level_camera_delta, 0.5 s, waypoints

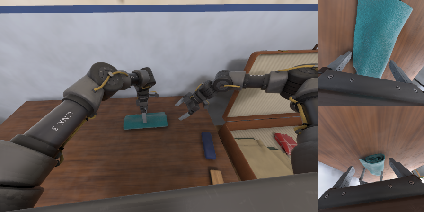R 125 517 410, -62 79 -6, 9 0 -100, 100. L -91 567 411, 3 92 -38, 8 -39 -92, 110. Base. Head -6 49. Camera 723, 0 75 66, 100 0 0

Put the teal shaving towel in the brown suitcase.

R500500500 L503506473511500501500 B500500500
